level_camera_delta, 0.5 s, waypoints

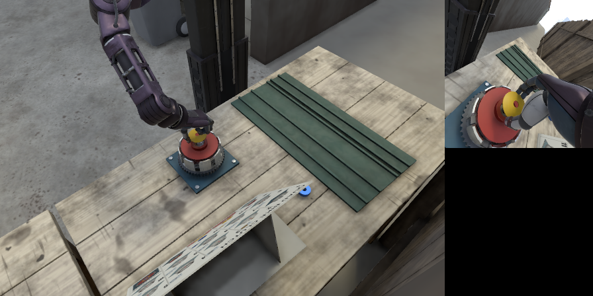R -108 656 579, 2 100 0, 79 -2 61, 46, tips 13 10 104, 18 69 105, 4 68 105, -8 33 55, -18 32 50. Base. Camera 792, -4 78 62, 100 5 0

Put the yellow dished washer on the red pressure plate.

R501506500500500499485t500509500i500496500m500496499r500500500l500500500 B500500500
